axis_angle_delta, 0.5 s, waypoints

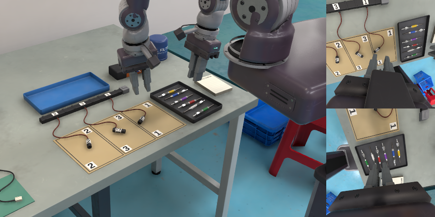R 377 88 100, 4 15 -99, 99 12 6, 13. L 370 276 114, 7 -16 -98, -22 -96 14, 22. Camera -489 781 686, 70 -47 -54, -54 -84 4

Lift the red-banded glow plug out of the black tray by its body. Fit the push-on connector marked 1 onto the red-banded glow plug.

right position: -0.3 0.2 -3.0; rotation: -0.81 0.53 0.27 5.2
left position: 0.5 -0.5 -4.2; rotation: 0.22 -0.08 -0.97 34.0
